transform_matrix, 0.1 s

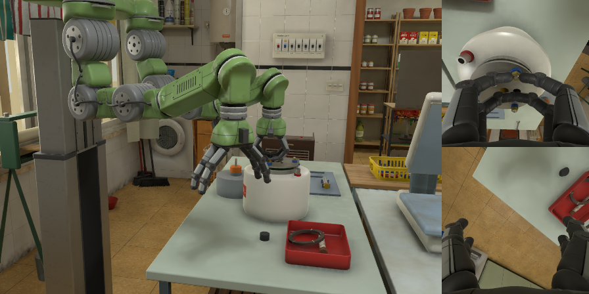R 506 -376 228, 0 1 -100, 76 66 0, 126, tips 19 -85 140, 18 85 140, -18 85 140, -18 -85 140. L 563 31 188, -1 19 -98, -100 -3 0, 8, tips 19 13 130, 18 -12 130, -18 -5 130, -18 7 129. Base. Camera 646 -1236 503, -19 96 -21, 98 19 1
right matrix: -0.656 0.755 -0.004 0.506 0.755 0.656 0.007 -0.376 0.008 0.002 -1.000 0.228; gripper: 0.126; thumb: 0.019 -0.085 0.140; index: 0.018 0.085 0.140; middle: -0.018 0.085 0.140; ring: -0.018 -0.085 0.140
left matrix: 0.033 -0.999 -0.010 0.563 -0.981 -0.035 0.189 0.031 -0.189 0.004 -0.982 0.188; gripper: 0.008; thumb: 0.019 0.013 0.130; index: 0.018 -0.012 0.130; middle: -0.018 -0.005 0.130; ring: -0.018 0.007 0.129
base: 0.000 0.000 0.000

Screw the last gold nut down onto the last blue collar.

right matrix: -0.656 0.755 -0.004 0.506 0.755 0.656 0.007 -0.376 0.008 0.002 -1.000 0.229
left matrix: 0.024 -1.000 -0.009 0.563 -0.981 -0.026 0.190 0.031 -0.190 0.004 -0.982 0.187; gripper: 0.000; thumb: 0.019 0.009 0.128; index: 0.018 -0.005 0.127; middle: -0.018 0.000 0.127; ring: -0.018 0.001 0.127
